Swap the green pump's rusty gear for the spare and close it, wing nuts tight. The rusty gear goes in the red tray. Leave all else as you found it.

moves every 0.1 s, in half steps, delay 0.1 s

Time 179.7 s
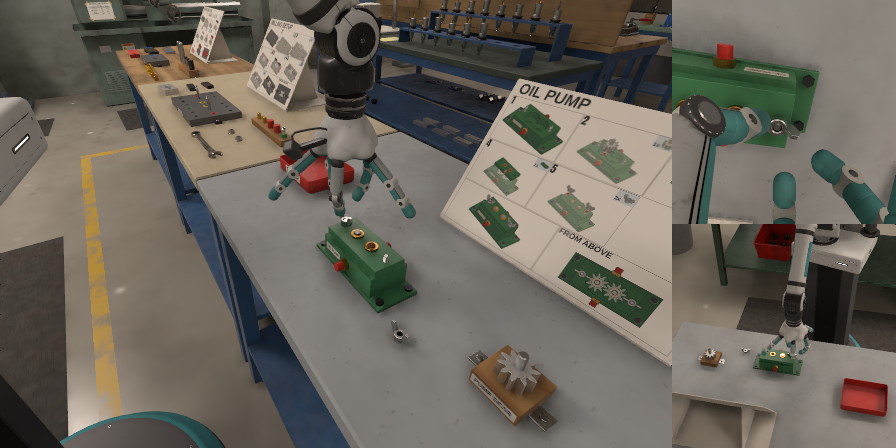C535 R499580388500600500524500597043t500471646i612464629m517524646r483524646l387464629e433444352

R495536508
R506524491
R513508483
R525500487
R533498496
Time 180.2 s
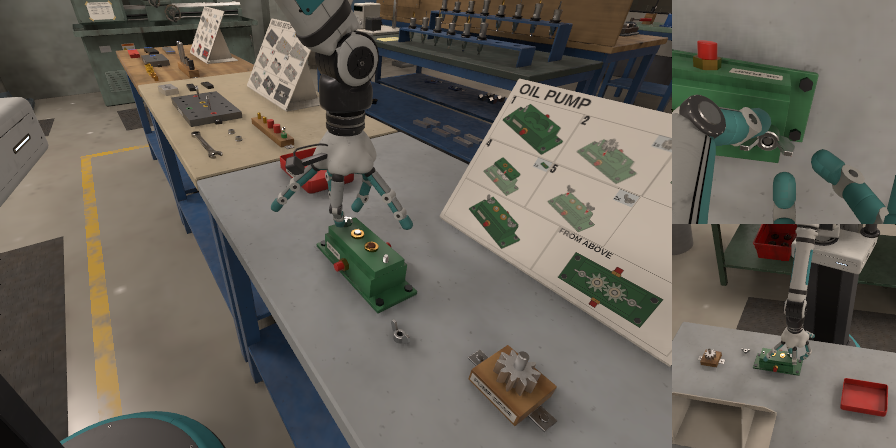C535 R501586389500600500524500597043t500471646i612464629m517524646r483524646l387464629e436448355

R532500511
R531498523499498498500
R517500534
R500500538
R479500531t500504499
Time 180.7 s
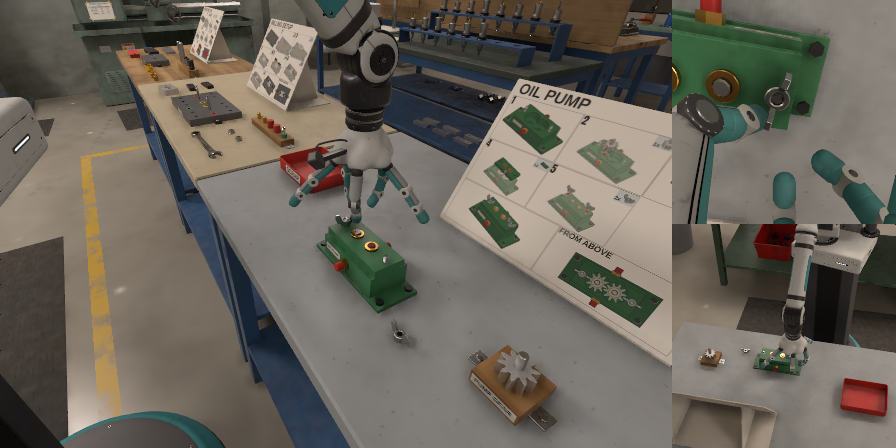C535 R507586394500600499524501597045t500468647i612464629m517524646r483524646l387464629e439453357

R465498519
R457498503502498499500t500505499
R457500487
R465500470
R478502460t500497501
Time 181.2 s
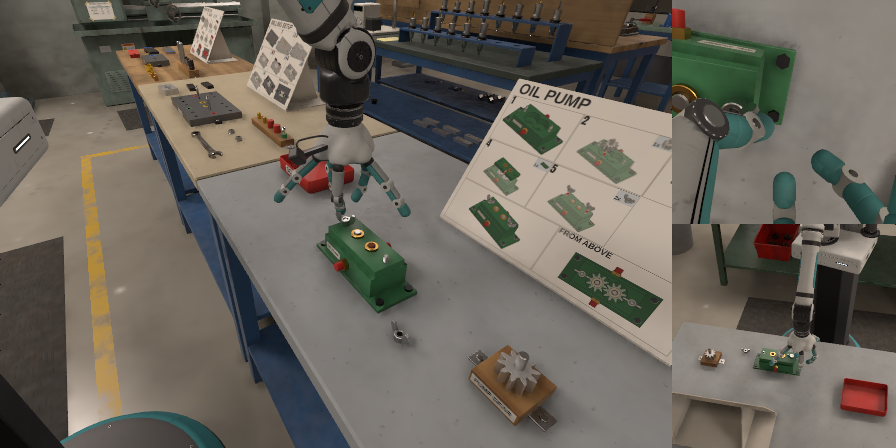C535 R499586397501600500522500597040t500475645i612464629m517524646r483524646l387464629e436450359

R497502457
R514502461t500494502
R528502473t500493502
R538500489500498500500t500494502
R537500507t500495501
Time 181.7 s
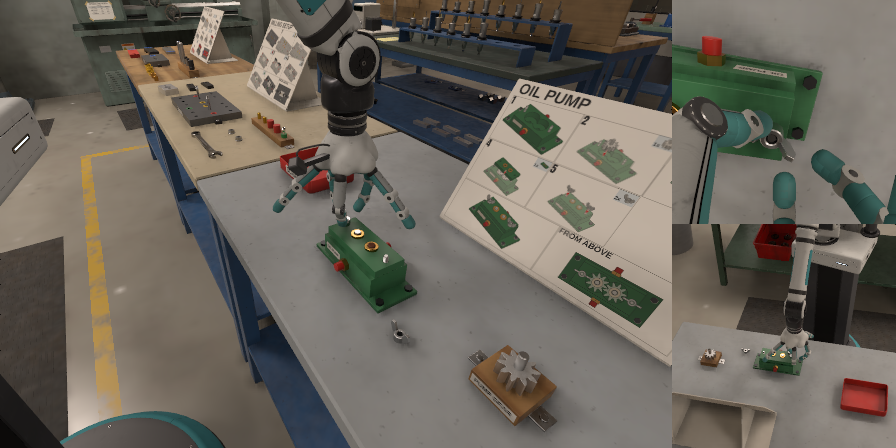C535 R502586389500600500523500597042t500471646i612464629m517524646r483524646l387464629e436448355

R531500523
R517498534
R500498538t500503499
R481500530t500505499
R468500520500498500500t500506498
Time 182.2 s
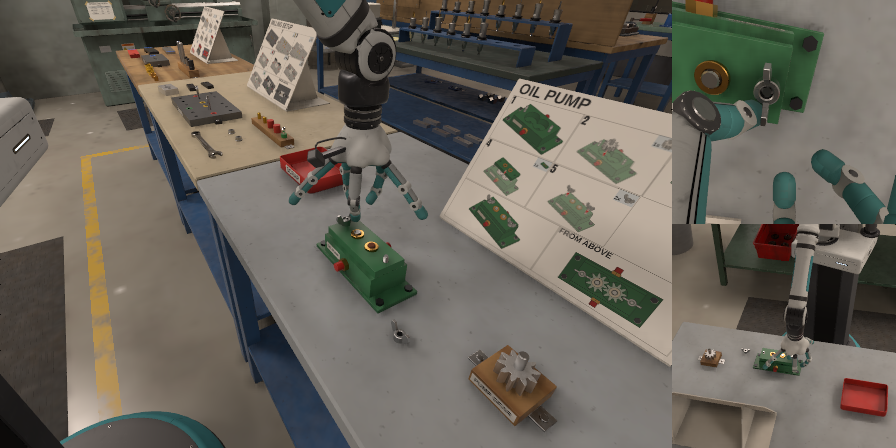C535 R507586396500600500522500598047t500465648i612464629m517524646r483524646l387464629e439453358

R457500503t500507498
R455500488t500506498
R462500472t500504499
R473502460t500500501
R494502457501500502500t500497502
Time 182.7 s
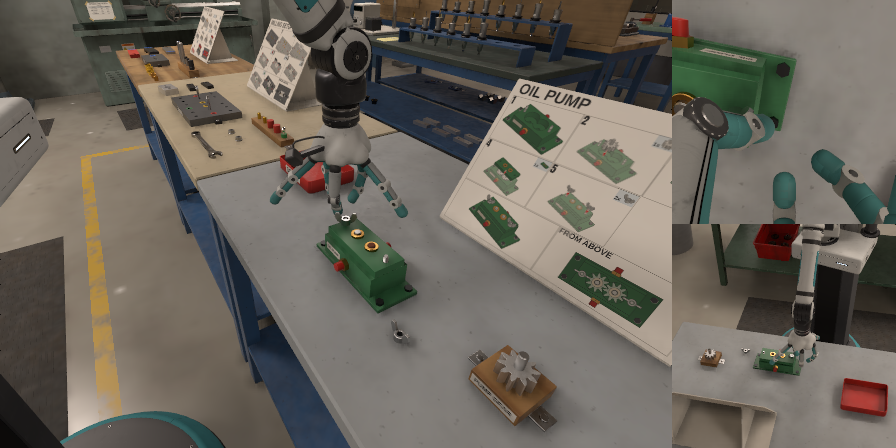C535 R498586395500600500521500598039t500476644i612464629m517524646r483524646l387464629e435449358

R511502458t500495502
R527502472t500494502
R537502487500498500500t500494502
R536500506t500494502
R531500521
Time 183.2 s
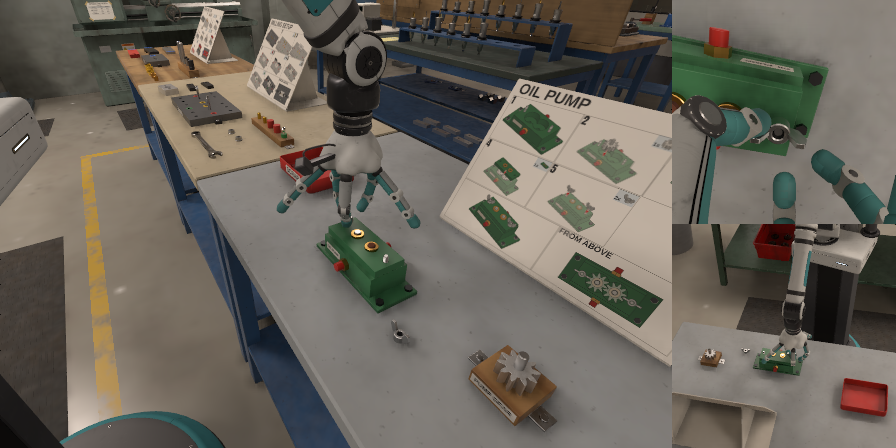C535 R504586389499600500520500598043t500470647i612464629m517524646r483524646l387464629e437449355

R517500532
R501500537t500503499
R482498532
R469500522t500506498
R459500506502498499500t500507498
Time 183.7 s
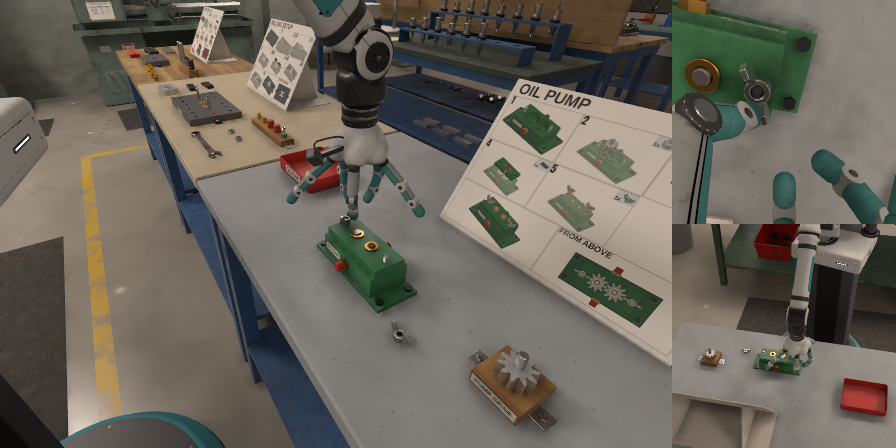C535 R506586397500600500519500598046t500466648i612464629m517524646r483524646l387464629e439453358

R455500488t500506498
R460500473t500505499
R471502461
R492502456t500497501
R509502457t500495502
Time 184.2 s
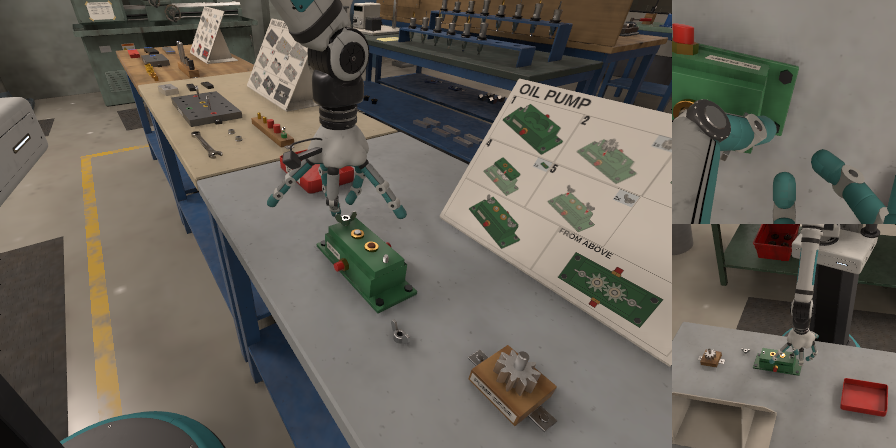C535 R497586393500600500518500598038t500477645i612464629m517524646r483524646l387464629e435448357

R526502470t500493502
R537502484500498500500t500493502
R538500505t500494502
R531500521
R517500532
